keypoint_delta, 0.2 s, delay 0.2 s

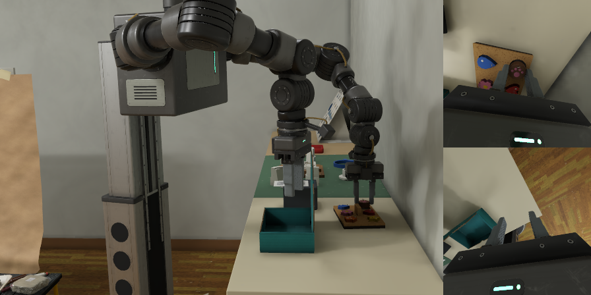R 149 312 1204, 1 100 0, -46 1 -89, 48. L 432 494 1712, 0 100 0, 100 0 -5, 35. Base. Camera 534, -1 18 98, 100 4 0

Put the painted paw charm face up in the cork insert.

R500500500 L500509500466500502535500498 B500500500
